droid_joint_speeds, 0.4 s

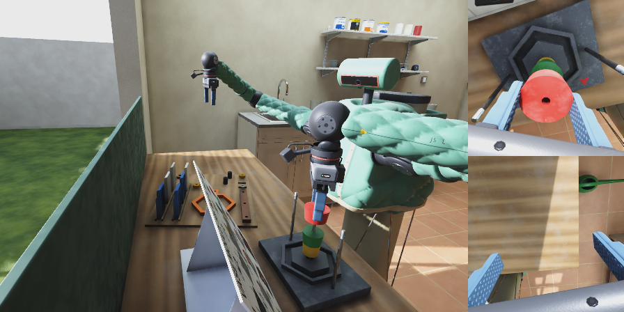R joints 132 80 -101 110 -72 116 -147, 568 -558 1175, 0 0 -100, 0 -100 0, 110. L joints 127 70 -112 124 107 -94 16, 593 369 1035, 0 1 -100, -59 -81 -1, 56. Torso joints 531. Camera 991 786 1344, -37 -87 -32, -92 38 3

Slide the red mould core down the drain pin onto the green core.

[0.00, 0.00, 0.00, 0.00, 0.00, 0.00, 0.00, 0.00, -0.04, 0.02, -0.12, 0.05, -0.10, 0.12, 0.01, 0.58, -0.003]
